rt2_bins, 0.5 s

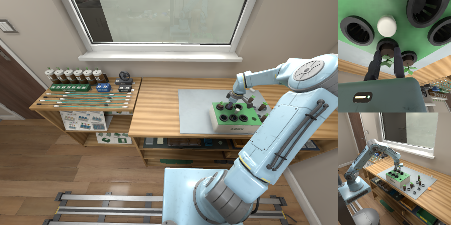R 542 -184 130, 0 1 -100, -78 63 1, 28. Base. Camera 16 187 698, 63 2 -78, 3 -100 0

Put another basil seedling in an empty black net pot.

0 128 128 127 128 128 128 118 128 128 128
